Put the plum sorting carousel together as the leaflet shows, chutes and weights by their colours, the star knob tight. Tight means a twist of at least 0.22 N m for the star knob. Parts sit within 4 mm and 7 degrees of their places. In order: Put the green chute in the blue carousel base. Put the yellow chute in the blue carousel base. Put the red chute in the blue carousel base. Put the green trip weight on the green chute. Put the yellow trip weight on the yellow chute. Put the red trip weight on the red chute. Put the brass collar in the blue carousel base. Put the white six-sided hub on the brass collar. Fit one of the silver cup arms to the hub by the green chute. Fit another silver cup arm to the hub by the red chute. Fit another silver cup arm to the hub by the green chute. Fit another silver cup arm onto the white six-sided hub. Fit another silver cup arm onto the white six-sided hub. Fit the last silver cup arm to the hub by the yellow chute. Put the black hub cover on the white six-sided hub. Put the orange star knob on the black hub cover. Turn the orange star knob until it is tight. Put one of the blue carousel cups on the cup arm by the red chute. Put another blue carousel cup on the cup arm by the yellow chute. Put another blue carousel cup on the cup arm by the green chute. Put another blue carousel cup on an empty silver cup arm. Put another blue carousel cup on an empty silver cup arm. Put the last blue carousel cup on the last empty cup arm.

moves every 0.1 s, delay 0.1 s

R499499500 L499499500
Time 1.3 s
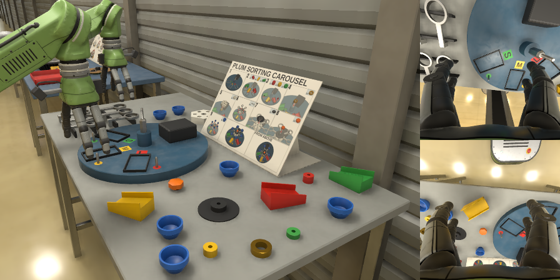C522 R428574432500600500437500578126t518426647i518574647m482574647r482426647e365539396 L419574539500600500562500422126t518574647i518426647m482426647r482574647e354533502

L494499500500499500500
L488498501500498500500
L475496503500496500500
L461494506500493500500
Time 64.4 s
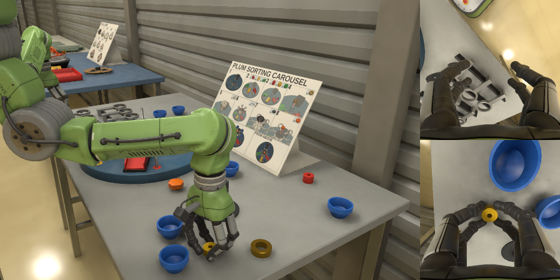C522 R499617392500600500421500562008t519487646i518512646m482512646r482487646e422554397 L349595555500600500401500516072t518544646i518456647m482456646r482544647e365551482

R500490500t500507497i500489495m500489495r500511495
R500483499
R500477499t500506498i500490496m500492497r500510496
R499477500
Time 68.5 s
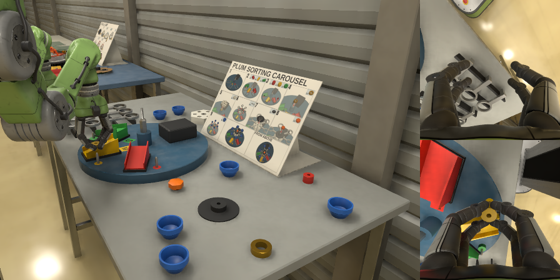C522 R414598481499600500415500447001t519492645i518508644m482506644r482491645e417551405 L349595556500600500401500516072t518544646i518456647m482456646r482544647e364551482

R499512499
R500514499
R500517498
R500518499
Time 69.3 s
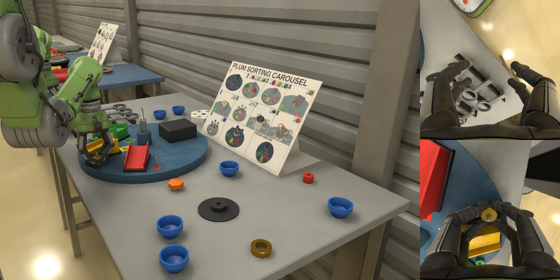C522 R414609481500600500415499447000t519492645i518508644m482505644r482491645e417554404 L349595556500600500401500516072t518544646i518456647m482456646r482544647e364551482

hold
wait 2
Rt499505498i500491497r500509496
R500499499t499500500i500497499m500500499r500503498
Rt499491501i500508501m500511501r500492500
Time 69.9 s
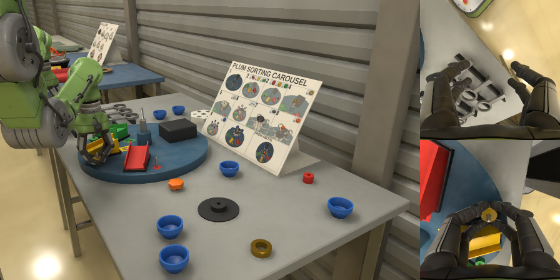C522 R414609481500600500415500447001t519491645i518508645m482506644r482491645e417554404 L349595556500600500401500516072t518544646i518456647m482456646r482544647e365551482

Rt499484502i500516502m500518503r500485502
Rt499484502i500517502m500519503r500483502
Rt500488501i500512501r500485502
Rt500496500i500505500m500505500r500494500
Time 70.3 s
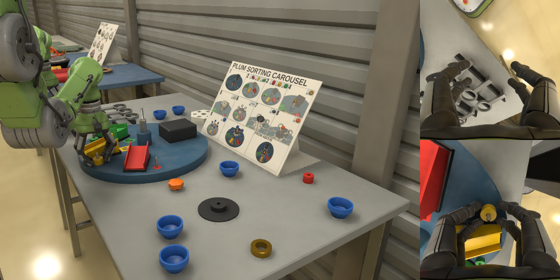C522 R414609481500600500415500447033t518475647i518524647m482524647r482475647e417554404 L349595556500600500401500516072t518544646i518456647m482456646r482544647e365551482

R500496499t500500499r500499500
R500488499t500502500r500502500
R502478498
R506468496
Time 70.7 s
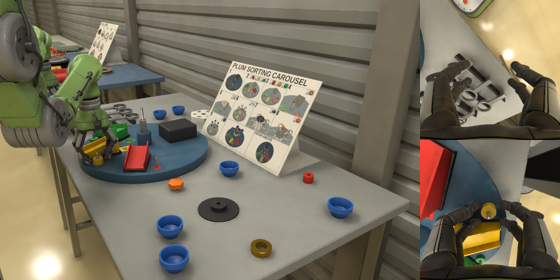C522 R415604481500600500415500447034t518475647i518525646m482525647r482475647e417553404 L349595556500600500401500516072t518544646i518456647m482456646r482544647e365551482

R516467492500502500500
R533475485499505500500
R549485479499508500500
R558490475499509499500
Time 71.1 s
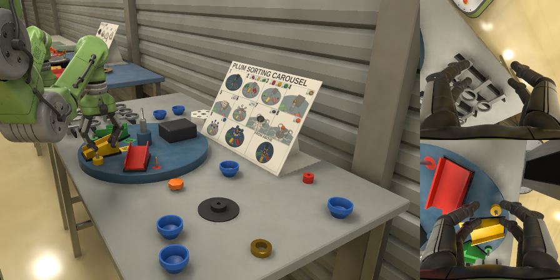C522 R427594476499600500412499453034t518475647i518525646m482525647r482475647e418550401 L349595556500600500401500516072t518544646i518456647m482456646r482544647e365551482

R562492473499509499500
R564491472500509499500
R564491472500510499500
R564491472499510499500
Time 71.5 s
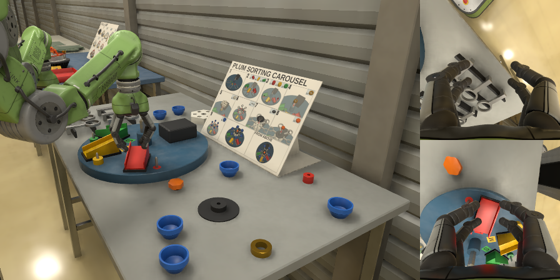C522 R453590465499600501406499465034t518475647i518525646m482525647r482475647e418547399 L349595555500600500401500516072t518544646i518456647m482456646r482544647e365551482

R564492472499510499500
R564491472499510499500
R563491472499510499500
R561491473499509499500
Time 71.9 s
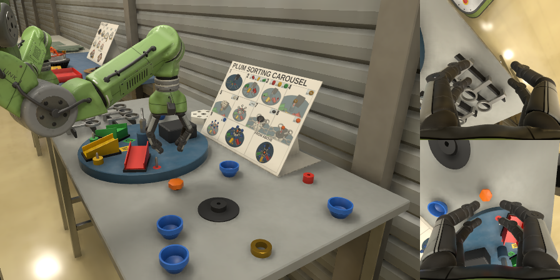C522 R479587454498600500402499478034t518475647i518525646m482525647r482475647e424544404 L349595556500600500401500516072t518544646i518456647m482456646r482544647e364551482

R554492476499508498500
R538494483500506498500
R523496489
R510498494499501499500
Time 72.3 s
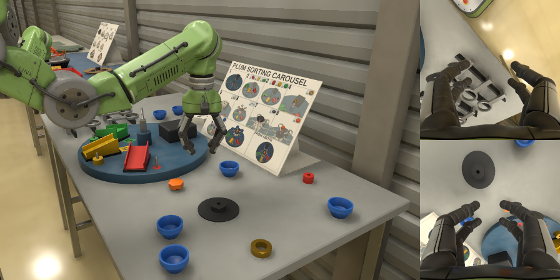C522 R496584447499600501401499487034t518475647i518525646m482525647r482475647e433542407 L349595556500600500401500516072t518544646i518456647m482456646r482544647e365551482

hold
hold
hold
B502501500
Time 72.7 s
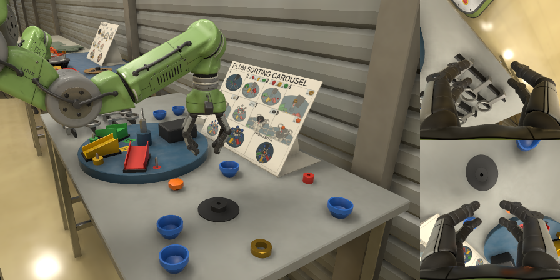C522 R496584447500600499401500487034t518475647i518525646m482525647r482475647e433542408 L349595556500600500401500516072t518544646i518456647m482456646r482544647e365551482

B510503500
B522507500
B535512501
B545515501
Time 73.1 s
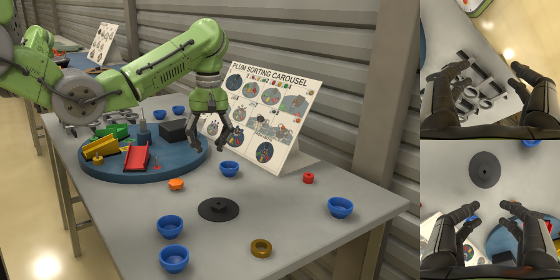C522 R501584452500600500401500487034t518475647i518525646m482525647r482475647e439542414 L353594560500600501401500516072t518544646i518456647m482456646r482544647e370551489

B552517501
B554518500
B550517500
B543514500
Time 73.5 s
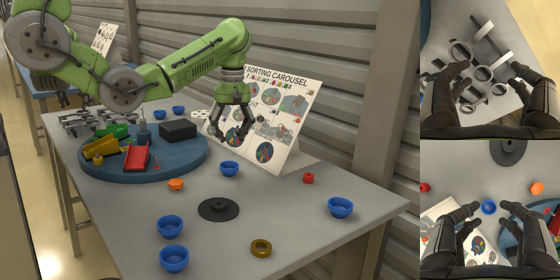C522 R517585472500600499401499487034t518475647i518525646m482525647r482475647e453542432 L369595580499600500401500516072t518544646i518456647m482456646r482544647e384551506

B533511501
B521507501
hold
hold
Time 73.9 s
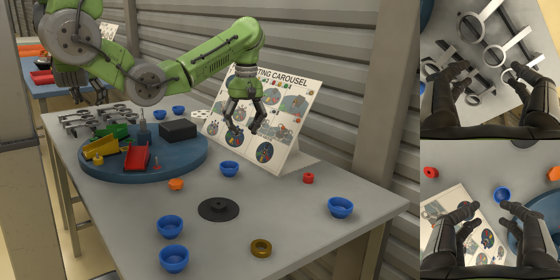C522 R523584479500600499401500487034t518475647i518525646m482525647r482475647e459542439 L375595588500600500401500516072t518544646i518456647m482456646r482544647e391551514

hold
hold
hold
hold
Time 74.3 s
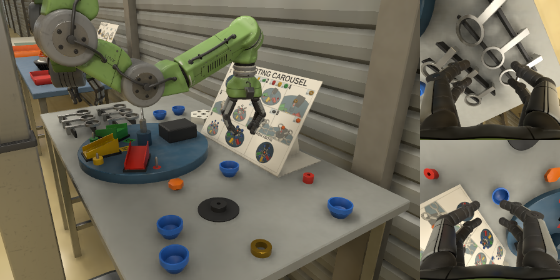C522 R522584478500600500401500487034t518475647i518525646m482525647r482475647e460542439 L374595586500600500401500516072t518544646i518456647m482456646r482544647e390551514

hold
hold
hold
R505500495500498500500t500499500i500501500m500501500r500499500
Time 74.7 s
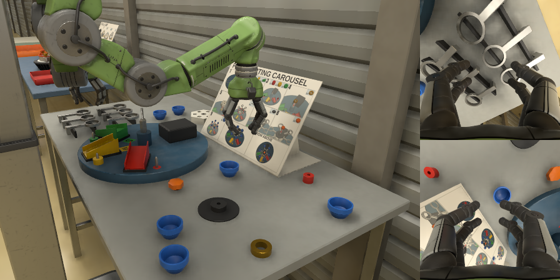C522 R523584479500600499401500487034t518475647i518525646m482525647r482475647e460542439 L375595587500600500401500516072t518544646i518456647m482456646r482544647e390551514

R514503492500494500500t500493500i500506500m500507500r500493500
R528507486500489500500t500490500i500510500m500510500r500490500
R540510480501485500500t500491500m500509500r500491500
R549512475501482500500
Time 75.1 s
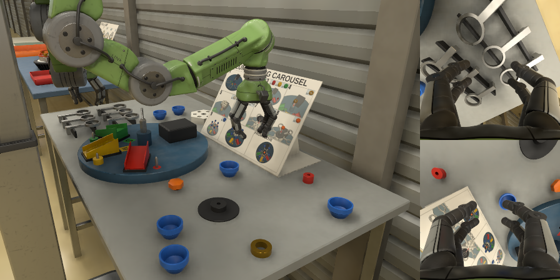C522 R533587474499600500404499473051t518466647i518533647m482533647r482467647e466541440 L375595587500600500401500516072t518544646i518456647m482456646r482544647e390551514

R553513474501480499500
R553517477500480498500
R552523481500481498500
R548528490501482498500
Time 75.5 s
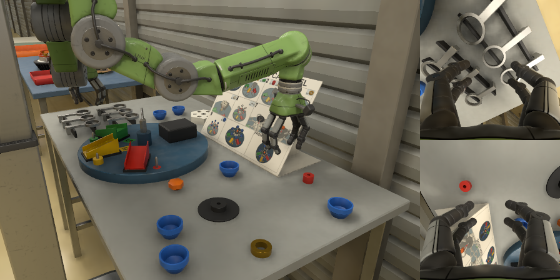C522 R555595465499600500415499447054t518464647i518535646m482535647r482465647e482539441 L375595587500600500401500516072t518544646i518456647m482456646r482544647e390551514

R542528499501485498500
R529522504500489498500
R517514506500493498500
R507506504
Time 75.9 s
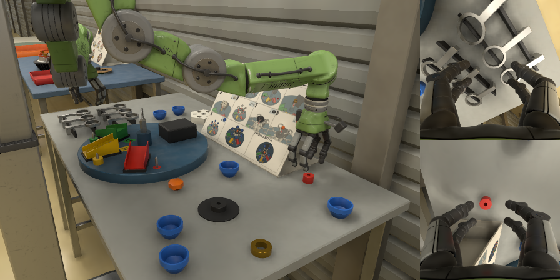C522 R568604465499600500425499434055t518464647i518535646m482535647r482465647e495535444 L375595587500600500401500516072t518544646i518456647m482456646r482544647e390551514

hold
hold
R499500500
hold
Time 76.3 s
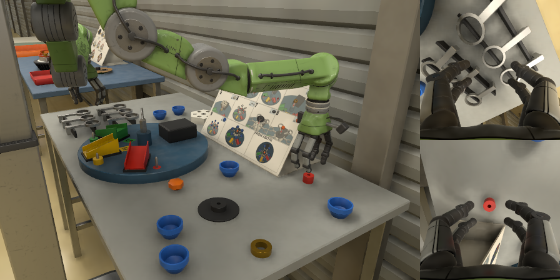C522 R569605466500600500426500433055t518464647i518535646m482535647r482465647e495535444 L375595587500600500401500516072t518544646i518456647m482456646r482544647e390551514

hold
hold
hold
R499507500t500503500i500497500m500497500r500503500
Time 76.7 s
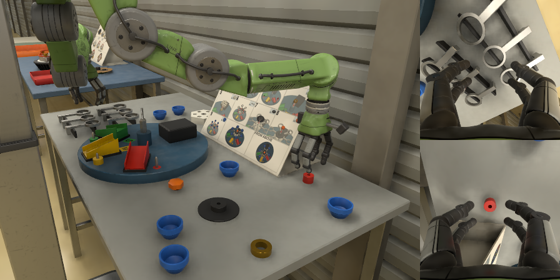C522 R569605466500600500426500433055t518464647i518535646m482535647r482465647e495535444 L375595587500600500401500516072t518544646i518456647m482456646r482544647e390551514

R499516501t500509500i500492500m500492500r500509500
R499522501t500512500i500488500m500488500r500512500
R499523500t500513500i500488500m500488500r500512500
R499518499t500513500i500488500m500488500r500513500
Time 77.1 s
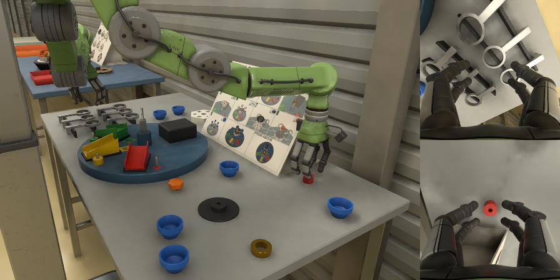C522 R569613466500600500426500433033t518476647i518525647m482525647r482475647e496536445 L375595587500600500401500516072t518544646i518456647m482456646r482544647e390551514

R499510499t500513500i500488500m500488500r500513500
Rt500506500i500489500m500489500r500508500
Rt500505500i500495500m500495500r500506500
Rt500502499m500498499r500503499
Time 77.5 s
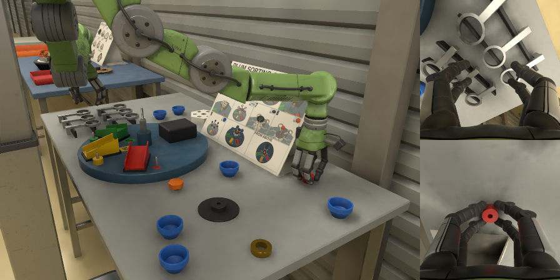C522 R569616466500600500426500433010t518487647i518513647m482513647r482487647e496536445 L375595587500600500401500516072t518544646i518456647m482456646r482544647e390551514

Rt500506497i500495497m500494497r500508497
R500495500t500508497i500491496m500491496r500510496
R500490500t500505499i500494498m500494498r500506498
R500481500t500504499i500495498m500494498r500505498
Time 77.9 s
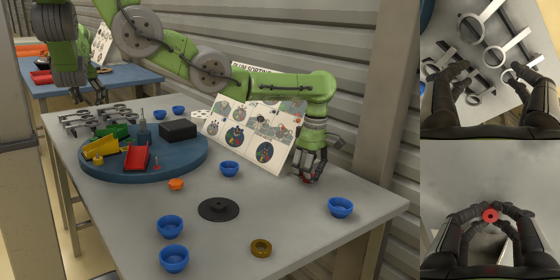C522 R569614466500600500426500433003t518491646i518510645m482511645r482492645e496536445 L375595587500600500401500516072t518544646i518456647m482456646r482544647e390551514

R498476499t500504498i500494498m500493498r500505498
R498476499
R499481499m500494498
R500489500
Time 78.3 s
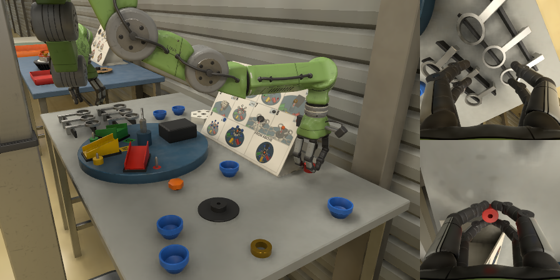C522 R569605466501600500426501433002t519491645i518510645m482510645r482491645e495535444 L375595587500600500401500516072t518544646i518456647m482456646r482544647e390551514

hold
R499499500
hold
hold
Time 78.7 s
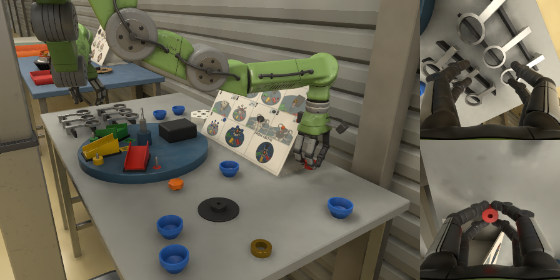C522 R569605466500600500426500433002t519491645i518510645m482510645r482491645e495535444 L375595587500600500401500516072t518544646i518456647m482456646r482544647e390551514

hold
R496492499500499500500
R492482500500498500500
R485467500500497500500
R478458501500495500500
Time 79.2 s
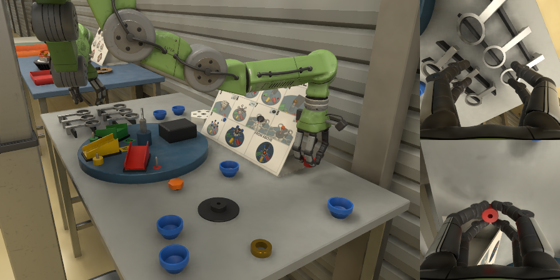C522 R567600466500600500427500432002t519491645i518510645m482510645r482491645e491535444 L375595587500600500401500516072t518544646i518456647m482456646r482544647e390551514

R471460502500493500500
R464471504500492501500
R452487508500489502500
R443499511499487501500
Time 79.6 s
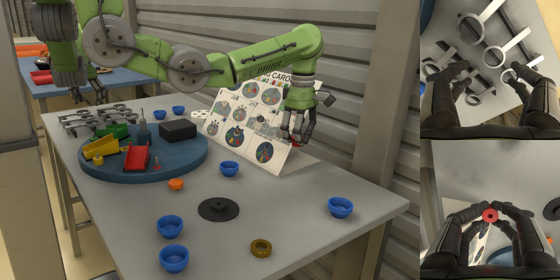C522 R554586468501600501434501425002t519491645i518510645m482510645r482491645e479536442 L375595587500600500401500516072t518544646i518456647m482456646r482544647e390551514

R436506512499485501500
R435507512500485501500
R434507511500485501500t499504499i501496499
R435507510500485501500
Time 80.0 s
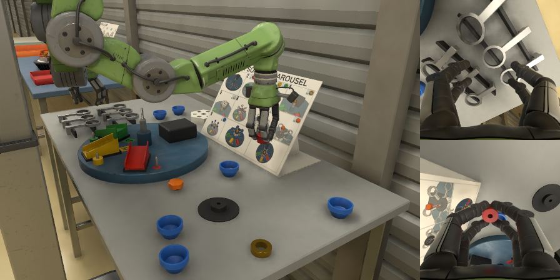C522 R529588473502600500451501413002t519491645i518510645m482510645r482491645e458541437 L375595587500600500401500516072t518544646i518456647m482456646r482544647e390551514

R435508509500485502500
R435508508500485502500t499503498i501496498m501496498r501504498
R434508505500485501500t500501499i501498499m501498499r501502499
R434508503500485501500i501499500m501499500r501501500
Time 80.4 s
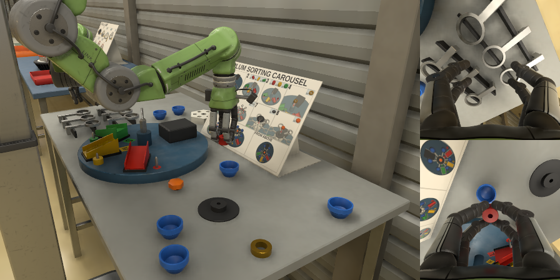C522 R502591476501600500470501405003t518491646i518510645m482510645r482492645e441543427 L375595587500600500401500516072t518544646i518456647m482456646r482544647e390551514

R433507500500484501500i501498499m501498499r501502499
R434507497500485501500t499504499i501495498m501495498r501505498
R437508494500486501500i501495498r501505498e489501459 Le500499500
R443508492500487502500i501495498m501494498r501505498
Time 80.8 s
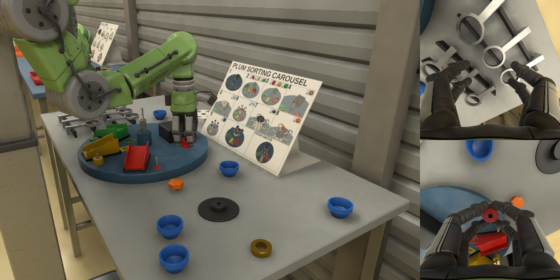C522 R475594476502600500491500400003t519491646i518510645m482510645r482491645e432542410 L375595587500600500401500516072t518544646i518456647m482456646r482544647e390551514

R459507493500490502500i501496498m501495498r501504498
R474506495500494501500t500502499i501498499m501497499r501502499
R488504497500497501500t500501500i501499500m501499500r501501500
R495501499i501500500m501500500r501500500
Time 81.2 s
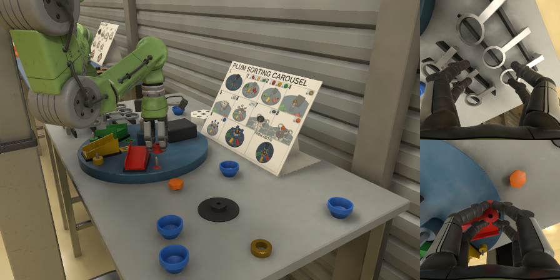C522 R460596474501600500503500400003t519492646i518510645m482510646r482491645e434542402 L375595587500600500401500516072t518544646i518456647m482456646r482544647e390551514

Rt499500500i501500500m501500500r501500500
Ri501500500m501500500r501500500
Rt499499500i501501500m501500500r501499500
Ri501501500m501500500r501499500
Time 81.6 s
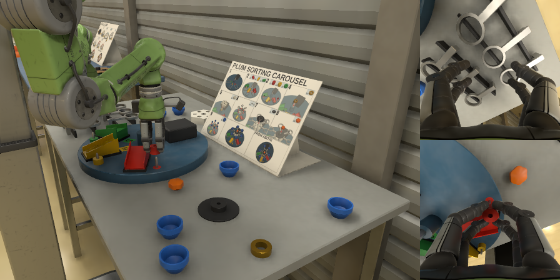C522 R459596474500600500504500400004t518491646i518511646m482511646r482491646e434542402 L375595587500600500401500516072t518544646i518456647m482456646r482544647e390551514

Ri501501500r501499500
Rt500502499i501499500m501499499r501501500
Rt500503498i501496498m501496498r501504499
Rt500504498i500495498m501495498r501505498
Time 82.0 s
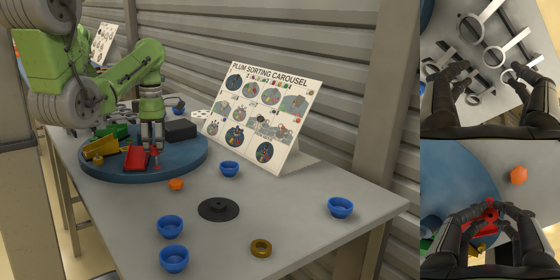C522 R459596474500600500504500400006t518490646i518512646m482512646r482490646e434542402 L375595587500600500401500516072t518544646i518456647m482456646r482544647e390551514

R500500500t500505498i500494497m501493497r501506497
R501503501t500506498i500492497m501491496r501508497
R501506502t500507498i500491497m501490496r501508497
R501511501t500506497m501491496r501508497
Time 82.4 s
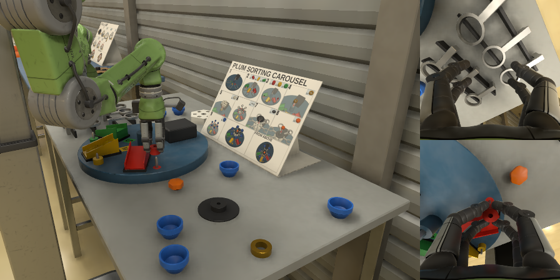C522 R460597474500600500504500400002t519492646i518510645m482510645r482492645e434543402 L375595587500600500401500516072t518544646i518456647m482456646r482544647e390551514

R501515500t500505497i500493497m501493497r501506497
R500518499t500503498i500495498m501496498r501504498
R500519500t499502499i500497499m501497499r501502499
R500517499t499503499i500496499m501496499r501504499
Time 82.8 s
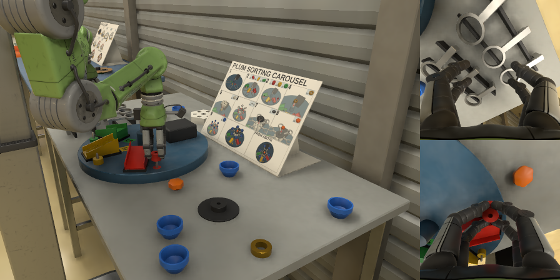C522 R460604475500600500504500400002t519492645i518510645m482510645r482492645e434545402 L375595587500600500401500516072t518544646i518456647m482456646r482544647e390551514

R500513500t499505498i500494497m501493497r501506497
R500507500i500493497m501493497r501507497
Ri500494497m501494497r501506498e499505498
R500501499t500504499m501494498r501504499
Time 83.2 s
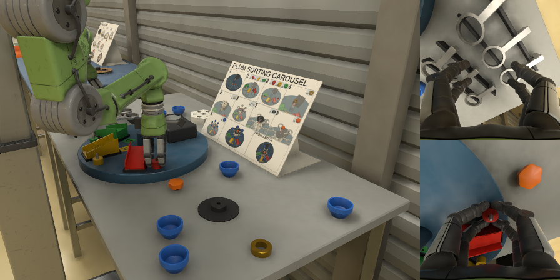C522 R460608475500600500504500400002t518492645i518510645m482510645r482492645e434546402 L375595587500600500401500516072t518544646i518456647m482456646r482544647e390551514

Ri500494498m501494497r501505498
Rt500503499i500495499m501495498r501504499
Rt500501499i500498499m500498499r500501499
R500500499t500499500i500501500m500501500r500499500
Rt500498500m500501500r500499500
Rt500498500i500502500m500502500r500498500
Rt499497500i500503500m500503500r500497500
Rt499493500i500507500m500507500r500493500
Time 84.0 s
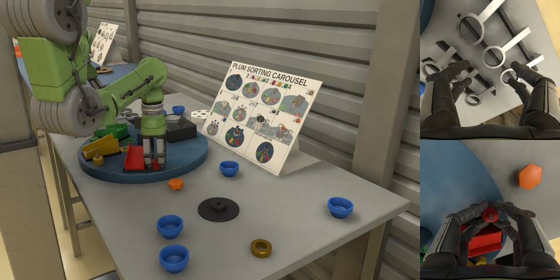C522 R460608475500600500504500400007t519489646i518512645m482512645r482490645e434546402 L375595587500600500401500516072t518544646i518456647m482456646r482544647e390551514

Rt499485500i500515501m500513501r500485501
Ri500512501
Rt500492501i500507501m500507501r500491501
R500499500m500503501
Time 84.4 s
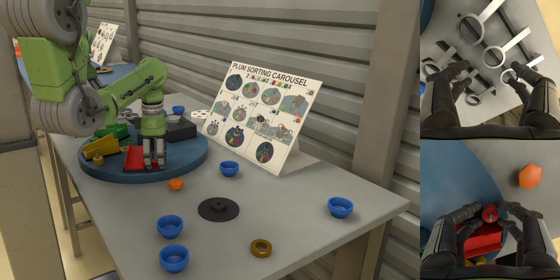C522 R460609475500600500504500400033t518475646i518525646m482524646r482476646e434546402 L375595587500600500401500516072t518544646i518456647m482456646r482544647e390551514

R500492500t501494501i500506501m500507501r500493501
R500483500t500489500i500512500m500512500r500488500
R501471501500501500500t500484500i500516500m500517500r500483500
R504463504500502500500t500485500i500516500m500516500r500484500
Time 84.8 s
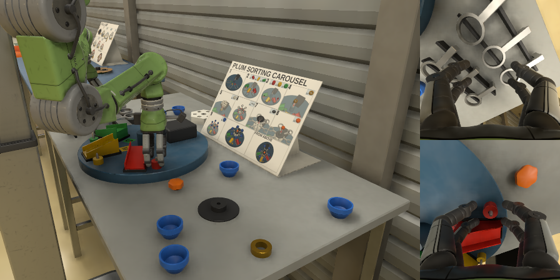C522 R460602475500600500503500400054t518465647i518535647m482534647r482466647e434545403 L375595587500600500401500516072t518544646i518456647m482456646r482544647e390551514

R515472515500507500500t500490500
R527488526500512500500
R543499528500517500500
R557503522500520500500
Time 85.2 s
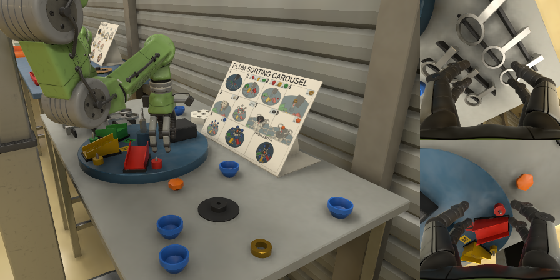C522 R470595483500600501488501401074t518455647i518545647m482545647r482455647e436546415 L375595587500600500401500516072t518544646i518456647m482456646r482544647e390551514

R566505508500521500500
R567505492500522499500
R564505476500522499500
R559506465500522499500
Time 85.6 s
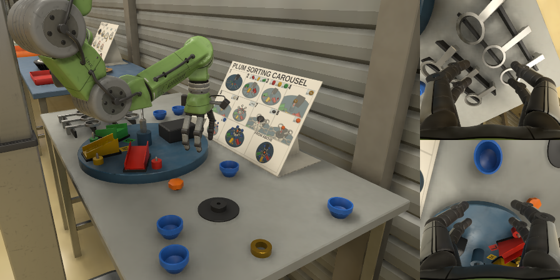C522 R497597482499600500458500409074t518455647i518545647m482545647r482455647e443548429 L375595587500600500401500516072t518544646i518456647m482456646r482544647e390551514

R553506456500522499500
R547506450500522499500
R541506444499522498500
R535506440499522499500
